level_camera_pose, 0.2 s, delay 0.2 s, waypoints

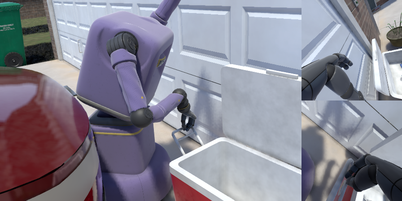R 115 717 1430, -28 96 -10, 84 29 46, 0, tips 17 35 105, 26 44 106, 7 44 106. L 272 36 1472, 0 100 0, -97 0 26, 83, tips 17 11 104, 26 -92 107, 7 -92 107. Camera 1166, -3 36 93, 100 9 0
R529679608472596490584529546000t500500500i500500500m500500500 L568509618500600500403500526083t500500500i500500500m500500500

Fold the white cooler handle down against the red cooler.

R523686614476596488589527537000t500501500i500499499
